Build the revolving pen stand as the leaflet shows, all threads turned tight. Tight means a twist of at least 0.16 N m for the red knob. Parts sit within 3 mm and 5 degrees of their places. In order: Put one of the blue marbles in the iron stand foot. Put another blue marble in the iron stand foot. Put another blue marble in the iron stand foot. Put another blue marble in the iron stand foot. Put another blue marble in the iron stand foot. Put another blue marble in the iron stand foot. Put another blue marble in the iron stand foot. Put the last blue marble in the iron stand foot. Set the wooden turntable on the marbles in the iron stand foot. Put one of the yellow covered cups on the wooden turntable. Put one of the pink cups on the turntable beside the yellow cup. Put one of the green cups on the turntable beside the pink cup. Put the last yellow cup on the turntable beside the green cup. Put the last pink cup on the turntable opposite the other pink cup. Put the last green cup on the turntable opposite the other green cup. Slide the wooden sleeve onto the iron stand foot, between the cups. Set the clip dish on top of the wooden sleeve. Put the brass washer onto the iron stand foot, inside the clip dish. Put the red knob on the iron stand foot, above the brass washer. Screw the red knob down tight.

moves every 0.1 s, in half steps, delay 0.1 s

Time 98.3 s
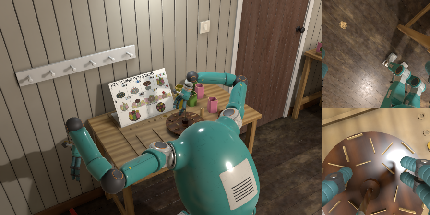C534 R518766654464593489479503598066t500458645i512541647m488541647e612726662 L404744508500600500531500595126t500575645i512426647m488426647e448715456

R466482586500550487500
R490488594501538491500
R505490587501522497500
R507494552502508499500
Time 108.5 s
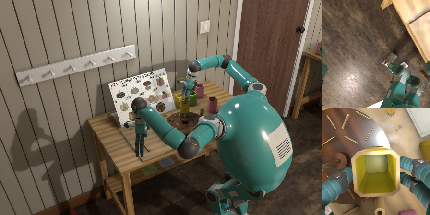C534 R532761673476597499498501600053t500465645i512535647m488535647e602718720 L471744544500600500515500599126t500575645i512426647m488426647e523715500

hold
hold
hold
R502508499502502499500
R501516497504504501500
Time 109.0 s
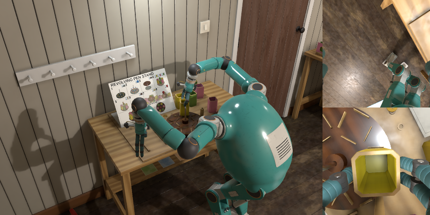C534 R531765674476597499498501600053t500465645i512535647m488535647e602720720 L471744544500600500515500599126t500575645i512426647m488426647e523715500

R501518497504504501500
R500514500502504499500
R500512500
R500512500
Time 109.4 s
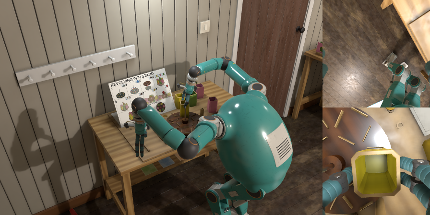C534 R532768673476597502501498600053t500465645i512535647m488535647e602721720 L471744544500600500515500599126t500575645i512426647m488426647e523715500

R500512500
hold
hold
hold
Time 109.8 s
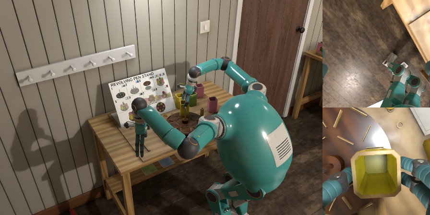C534 R532768673476597502501498600053t500465645i512535647m488535647e601721720 L471744544500600500515500599126t500575645i512426647m488426647e523715500

Rt500506499i500495499m500495499
R501506502t500501500i500499500m500499500
R501504502t500499500i500502500m500502500
R500498500t500497500i500503500m500503500
R500480500t500497500i500504500m500504500
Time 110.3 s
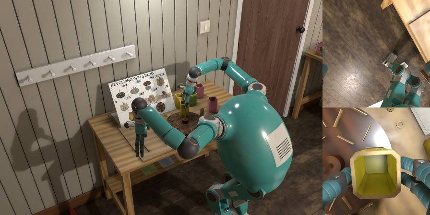C534 R532768673476597502501498600055t500463645i512536647m488536647e601721720 L471744544500600500515500599126t500575645i512426647m488426647e523715500

R500462500t500494500i500506500m500506500
R504450507i500504500m500504500
R509450520500502500500i500503500m500503500e517472500
R521464548497514497500t500497500i500503500m500503500e538478512
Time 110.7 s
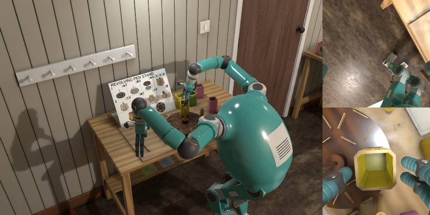C534 R532761674476597502501498600066t500458645i512541647m488541647e602718720 L471744544500600500515500599126t500575645i512426647m488426647e523715500

R534482575492530494500
R543500593489546493500
R545510601488556489500
R546516605487564487500
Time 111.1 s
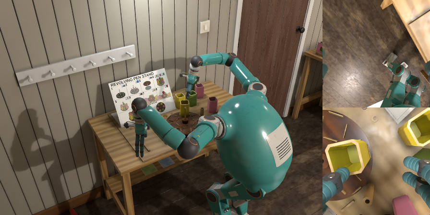C534 R539757689480598502522503597071t500455645i512543647m488543647e613716724 L471744544500600500515500599126t500575645i512426647m488426647e523715500

R547518606489572487500
R545516605491574486500
R547516606491574486500
R548518610494572487500e544500506
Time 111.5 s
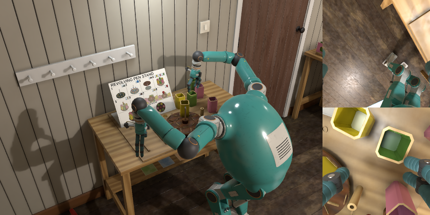C534 R549760712490600501569506573071t500455645i512544647m488544647e626718728 L471744544500600500515500599126t500575645i512426647m488426647e523715500

R549518612496566489500
R546514603499552490500
R539510588500536494500
R527502560501518496500
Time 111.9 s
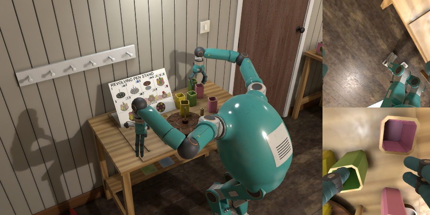C534 R560764735499600499595501531071t500455645i512544647m488544647e634719729 L471744544500600500515500599126t500575645i512426647m488426647e523715500

R515496533
R505512513502500499500
R501532504
R500528500
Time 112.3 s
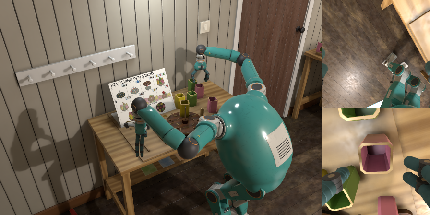C534 R565765745501600499597499523071t500455645i512544647m488544647e636720730 L471744544500600500515500599126t500575645i512426647m488426647e523715500

hold
hold
hold
hold
R499522503501502502500
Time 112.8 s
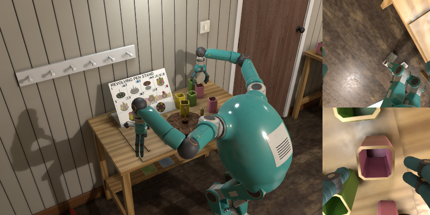C534 R565769745501600500597499524071t500455645i512544647m488544647e636722730 L471744544500600500515500599126t500575645i512426647m488426647e523715500

R497544503
R499544503
R500530500t500504500i500496500m500496500
R500518500t500505500i500495500m500495500
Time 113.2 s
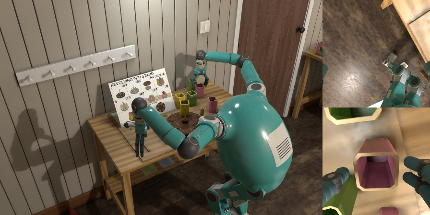C534 R564776745500600500597500523071t500455645i512544647m488544647e637724731 L471744544500600500515500599126t500575645i512426647m488426647e523715500

R500512500t500505500i500495500
Rt500505500i500495500m500495500
Rt500505500i500495500m500495500
R500500500t500505500i500495500m500495500
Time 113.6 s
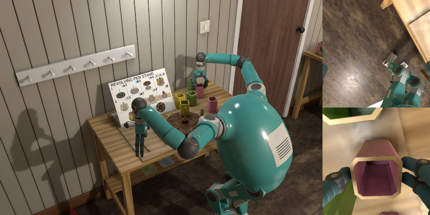C534 R564779745500600500597500523061t500461645i512539647m488539647e637726731 L471744544500600500515500599126t500575645i512426647m488426647e523715500

Rt500505500i500495500m500495500
Rt500501500i500499500m500499500
Rt500505499i500497499m500496499
Rt500510498i500493499m500493499
Rt500512498i500491499m500491499
R500496500
R502478499t500512498i500491499m500491499
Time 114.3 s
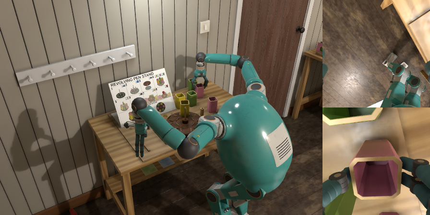C534 R564779745500600500597500523053t500465645i512535647m488535647e637726731 L471744544500600500515500599126t500575645i512426647m488426647e523715500

R504454499
R506424498e497464492
R506400492
R509398470500498500500
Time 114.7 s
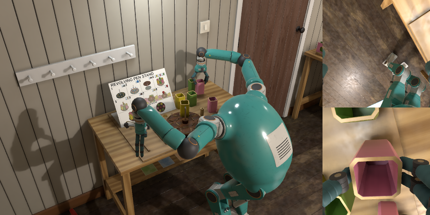C534 R565766745500600500597500523053t500465645i512535647m488535647e637722730 L471744544500600500515500599126t500575645i512426647m488426647e523715500

R512412443500494500500
R519434413500490500500
R523456388499488498500
R518478373499488498500
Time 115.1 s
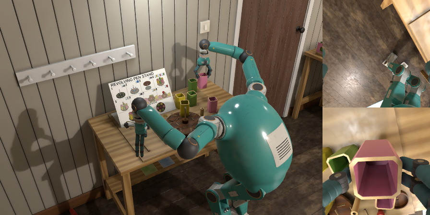C534 R568749730499600500596501528053t500465645i512535647m488535647e639714728 L471744544500600500515500599126t500575645i512426647m488426647e523715500

R510494368500486500500e496478493
R498506370499486498500
R484512372497486499500
R468514376497486499500
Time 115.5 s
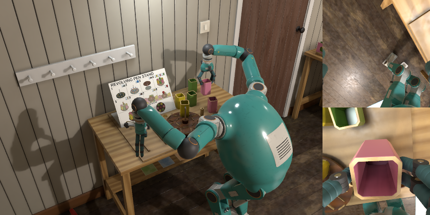C534 R569748701500600501593500537053t500465645i512535647m488535647e638710727 L471744544500600500515500599126t500575645i512426647m488426647e523715500

R457512380497486499500
R445506383498488501500e399480469
R439498390498490501500e398472457
R445480409498492501500
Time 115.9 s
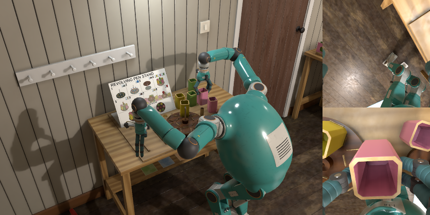C534 R559749675500600500589500546053t500465645i512535647m488535647e618706722 L471744544500600500515500599126t500575645i512426647m488426647e523715500

R458466432498494501500
R476460460500496500500
R489468480
R496508493
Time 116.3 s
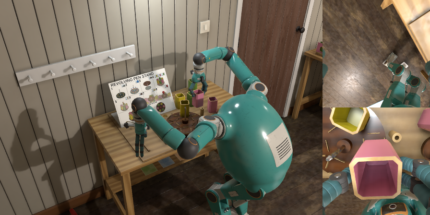C534 R551742662500600500587500550053t500465645i512535647m488535647e604700713 L471744544500600500515500599126t500575645i512426647m488426647e523715500

R498552501
R497582503498500501500
R496590501
R498578501
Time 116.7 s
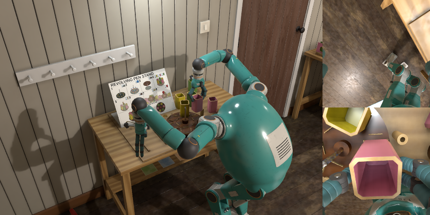C534 R550755662500600500587500550053t500465645i512535647m488535647e602705714 L471744544500600500515500599126t500575645i512426647m488426647e523715500

R500556500
R500530500
hold
hold
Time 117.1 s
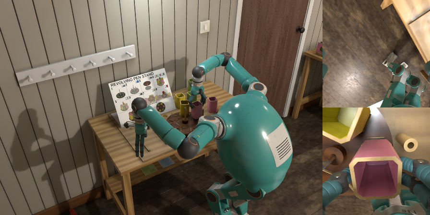C534 R550765662500600500587500550053t500465645i512535647m488535647e600711717 L471744544500600500515500599126t500575645i512426647m488426647e523715500

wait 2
R500506500500502500500e502496499
R500514500
R500516500
R498514501
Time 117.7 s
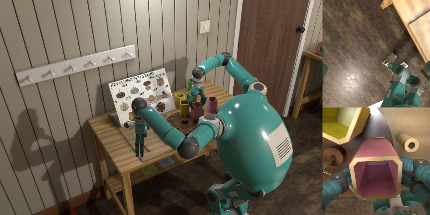C534 R550766662500600500587500549053t500465645i512535647m488535647e601711717 L471744544500600500515500599126t500575645i512426647m488426647e523715500

R498508501500502500500
R500506500
hold
hold
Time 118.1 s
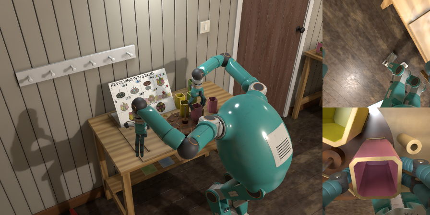C534 R550769662500600500588500548053t500465645i512535647m488535647e600712717 L471744544500600500515500599126t500575645i512426647m488426647e523715500

hold
Rt500511498
R500498500t500505499i500496499m500496499
Rt500499500i500501500m500501500
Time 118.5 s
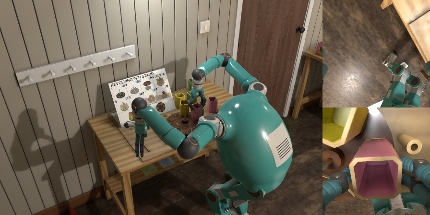C534 R550769662500600500587500548053t500465645i512535647m488535647e600713717 L471744544500600500515500599126t500575645i512426647m488426647e523715500

R500496500t500498500i500502500m500502500
R500494500t500497500i500503500m500503500
R500482500t500497500i500504500m500504500
R500470500t500494500i500505500m500505500
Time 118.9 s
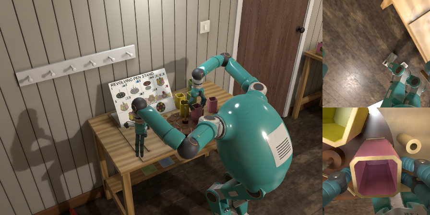C534 R550768662500600500588500548057t500462645i512537647m488537647e600712717 L471744544500600500515500599126t500575645i512426647m488426647e523715500

R500458506
R501454516i500503500m500503500
R500462544502500499500t500497500i500503500m500503500
R503476575504502501500
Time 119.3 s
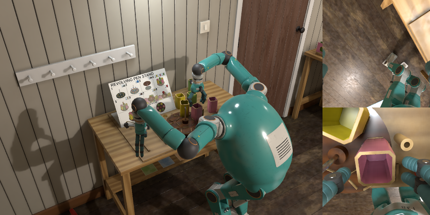C534 R550760664500600500588500548067t500457645i512542647m488542647e602709716 L471744544500600500515500599126t500575645i512426647m488426647e523715500

R503492596505504502500
R503504602507506502500e553508526
R503510609509508501500e555508524
R505512613510508503500
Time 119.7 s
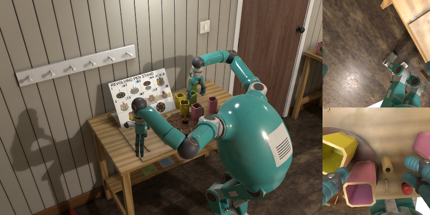C534 R550757683499600503589499546071t500455645i512544647m488544647e612710722 L471744544500600500515500599126t500575645i512426647m488426647e523715500

R505514619510508503500
R505512625510510505500
R506512627512510504500
R504514628512510504500
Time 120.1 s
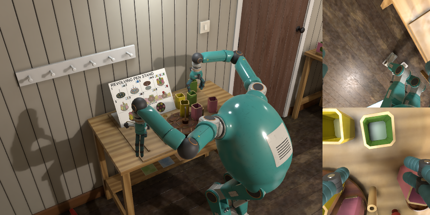C534 R552760709497599510592499540071t500455645i512544647m488544647e623713726 L471744544500600500515500599126t500575645i512426647m488426647e523715500

R503514626510510505500
R503512626511510507500e521508506
R503512626511508507500
R504512623510508505500
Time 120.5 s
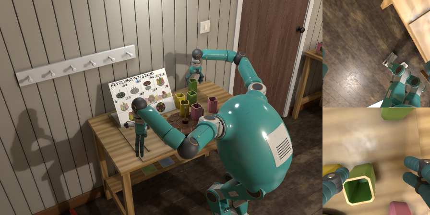C534 R553763738495598518595499533071t500455645i512544647m488544647e629717728 L471744544500600500515500599126t500575645i512426647m488426647e523715500

R504510604
R501504584505502502500
R500496555
R500494532
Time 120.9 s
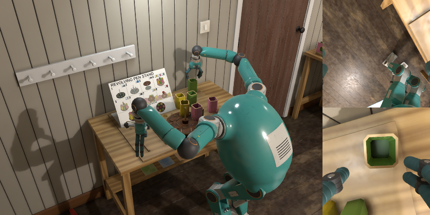C534 R554765761494597523596499529071t500455645i512544647m488544647e629719729 L471744544500600500515500599126t500575645i512426647m488426647e523715500

R498512513
R497532503
R499526498
hold
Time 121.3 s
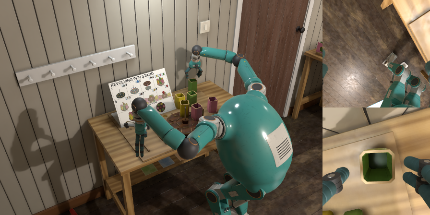C534 R554767766493597523596499529071t500455645i512544647m488544647e628721729 L471744544500600500515500599126t500575645i512426647m488426647e523715500

R500500500
hold
R500502500
R500514500498502501500
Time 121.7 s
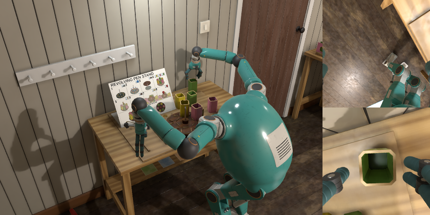C534 R554769766493597524596500529071t500455645i512544647m488544647e628721729 L471744544500600500515500599126t500575645i512426647m488426647e523715500

R502528499
R503536501
R501536502
R500528500
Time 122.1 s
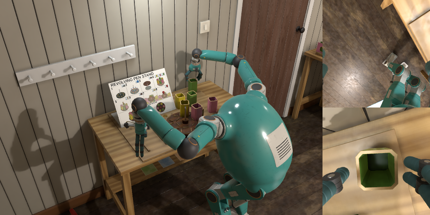C534 R554774766493597523596500528071t500455645i512544647m488544647e629723730 L471744544500600500515500599126t500575645i512426647m488426647e523715500

R499520498t500504500i500496500m500496500
R500512500t500505500i500495500m500495500
R500508500t500505500i500495500
Rt500505500i500495500m500495500
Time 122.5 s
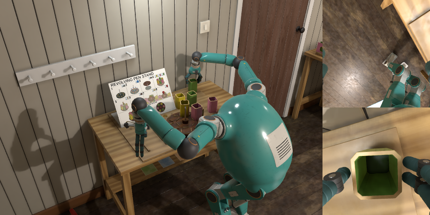C534 R554779766493597523596500528066t500458645i512541647m488541647e629725730 L471744544500600500515500599126t500575645i512426647m488426647e523715500

Rt500505500i500495500m500495500
Rt500505500i500495500m500495500
Rt500505500i500495500m500495500
Rt500501500i500499500m500499500
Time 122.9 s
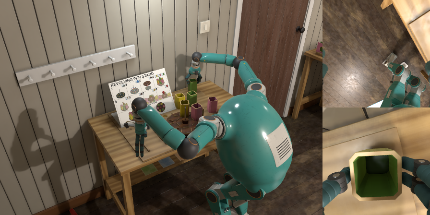C534 R554779766493597523596500528056t500463645i512536647m488536647e629726730 L471744544500600500515500599126t500575645i512426647m488426647e523715500

Rt500505499i500497499m500496499
Rt500509499i500493499m500493499
Rt500512498i500491499m500491499
R500496500i500492499m500492499
R500478500t500512498i500491499m500490499
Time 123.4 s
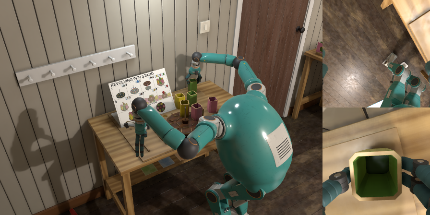C534 R554779766493597523596500528053t500464646i512535647m488535647e629726730 L471744544500600500515500599126t500575645i512426647m488426647e523715500

R500452500m500490498
R502424499e493462492
R502408493500498500500
R500410475499492498500
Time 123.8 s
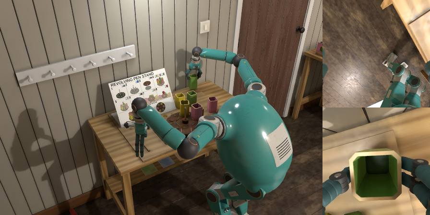C534 R554767766493597523596500528053t500464646i512535647m488535647e629721729 L471744544500600500515500599126t500575645i512426647m488426647e523715500

R498426450499484496500
R496444415496468493500
R496460385495452491500
R498470372495440491500
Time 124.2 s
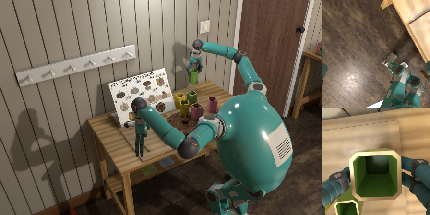C534 R554752751492598519589498545053t500464646i512535647m488535647e629714727 L471744544500600500515500599126t500575645i512426647m488426647e523715500

R498474372492432490500
R497478374490428491500
R495478375491424492500e485486493
R496478377492422496500e483488493
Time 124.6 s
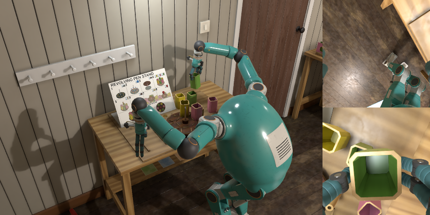C534 R553746723491599510555496583053t500464646i512535647m488535647e629711726 L471744544500600500515500599126t500575645i512426647m488426647e523715500

R495480379491420499500e474490492
R496480383491420499500e470492491
R496480383492422501500e463494490
R496480383493424504500e458494487
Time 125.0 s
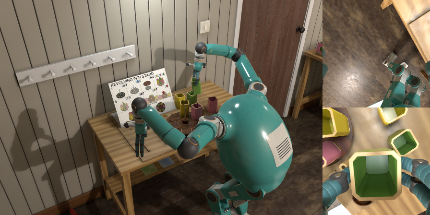C534 R552741697489599499498501600053t500464646i512535647m488535647e623709724 L471744544500600500515500599126t500575645i512426647m488426647e523715500

R497480380494424506500e452496485
R496478377492426509500e446492478
R494476373492428509500
R495474368495432510500
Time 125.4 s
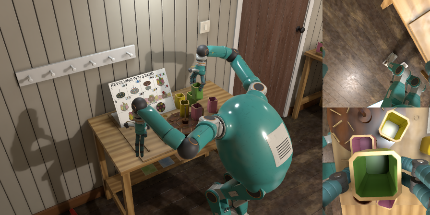C534 R550737670488599488444503583053t500464646i512535647m488535647e613707721 L471744544500600500515500599126t500575645i512426647m488426647e523715500

R496470372495442510500
R497458398496458508500
R497452425496472506500
R500466456497486503500
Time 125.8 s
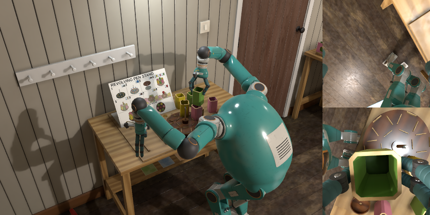C534 R549729644488597480416500555053t500464646i512535647m488535647e598703711 L471744544500600500515500599126t500575645i512426647m488426647e523715500

R499492484
R499536498e501514510
R498578501e503534522
R499600503
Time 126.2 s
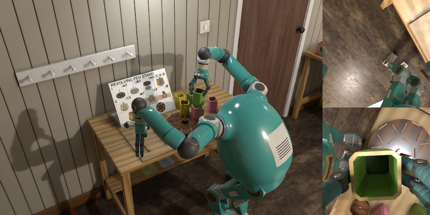C534 R549731640488597479414500552053t500464646i512535647m488535647e595702708 L471744544500600500515500599126t500575645i512426647m488426647e523715500

R499606503
R500602500
R500596500
R500578500e498538511
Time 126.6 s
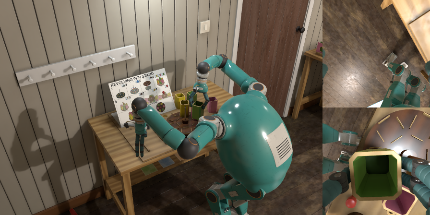C534 R549754640488597479414500552053t500464646i512535647m488535647e594714714 L471744544500600500515500599126t500575645i512426647m488426647e523715500

R500556500
R500530500
hold
hold
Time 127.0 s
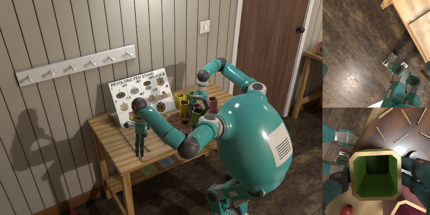C534 R549765640488597479414500552053t500464646i512535647m488535647e594720715 L471744544500600500515500599126t500575645i512426647m488426647e523715500

hold
R503508501500498500500
R504518501500496500500
R504520501
R502514499
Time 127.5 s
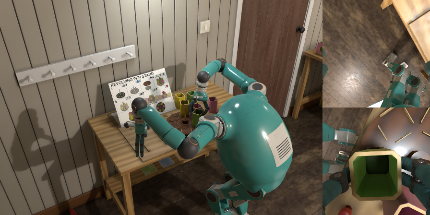C534 R550767640488597479413500550053t500464646i512535647m488535647e594722716 L471744544500600500515500599126t500575645i512426647m488426647e523715500

R500510500
R500508500
hold
hold
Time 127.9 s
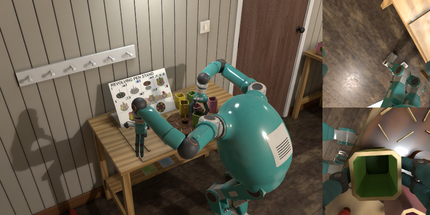C534 R550769640488597479413500550053t500464646i512535647m488535647e594723716 L471744544500600500515500599126t500575645i512426647m488426647e523715500

hold
hold
R500498500t500511498m500492499
Rt500505499i500496499m500496499
